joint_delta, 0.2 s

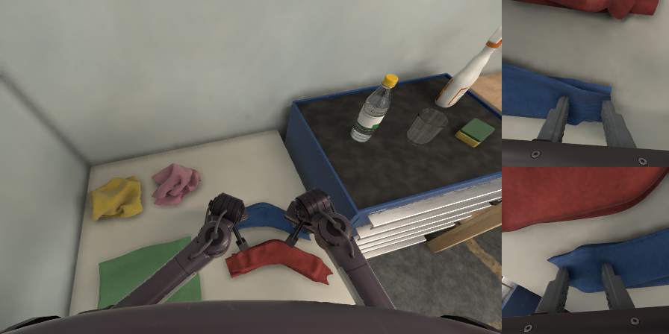R joints -10 10 -17 104 -8 -87 58, 400 -162 817, 12 -7 -99, 51 86 0, 38. L joints 2 14 -46 98 27 -84 44, 414 75 818, 23 10 -97, -41 91 0, 38. Torso joints 830. Base. Head 0 54. Camera 126 -1 1531, 58 0 -81, 0 -100 0

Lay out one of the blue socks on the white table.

R501493508530498466492499 L512512491529506467502500 B500500500
